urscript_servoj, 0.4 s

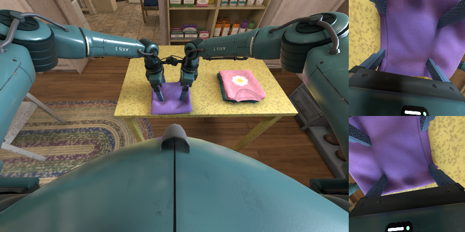R joints 93 10 -120 62 -66 56 135, 569 -35 826, 5 18 -98, 100 -2 5, 110. L joints 94 14 -120 67 -69 56 134, 564 60 826, 6 -17 -98, -100 3 -6, 110. Torso joints 365. Base. Head 0 56. Camera 100 0 1281, 56 0 -83, 0 -100 0
servoj([1.6269, 0.1698, -2.1005, 1.0837, -1.1548, 0.9740, 2.3636]) # right
rq_move(0) # right
servoj([1.6429, 0.2399, -2.1030, 1.1636, -1.1989, 0.9703, 2.3377]) # left
rq_move(0) # left
set_torso([0.365])
set_base([0.000, 0.000, 0.0000])
set_head([0.0017, 0.9786])

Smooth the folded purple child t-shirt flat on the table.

servoj([1.6362, 0.1757, -2.1115, 1.1098, -1.1760, 0.9447, 2.3868]) # right
servoj([1.6505, 0.2445, -2.1137, 1.1866, -1.2207, 0.9427, 2.3591]) # left
